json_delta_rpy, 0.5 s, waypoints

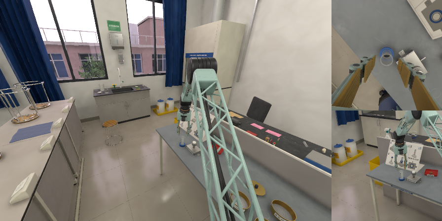R 831 -444 140, 0 0 -100, -70 -72 0, 66. Camera 61 166 829, 80 -44 -41, -48 -88 0

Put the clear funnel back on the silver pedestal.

{"arm": {"position": {"x": 0.4, "y": -0.4, "z": -73.6}, "rotation": {"roll": 0.0, "pitch": -0.1, "yaw": 0.0}}}
